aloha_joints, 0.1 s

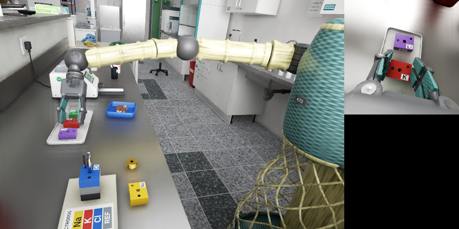R joints 90 19 78 42 134 71 -77, 1025 -78 36, -1 58 -81, 100 1 0, 53. Torso joints 660. Camera 775 656 413, -15 -90 -42, -99 12 10
[1.569, 0.335, 1.354, 0.735, 2.345, 1.235, -1.347, 0.47, 0.660]

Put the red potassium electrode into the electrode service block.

[1.587, 0.341, 1.356, 0.749, 2.344, 1.243, -1.331, 0.40, 0.660]
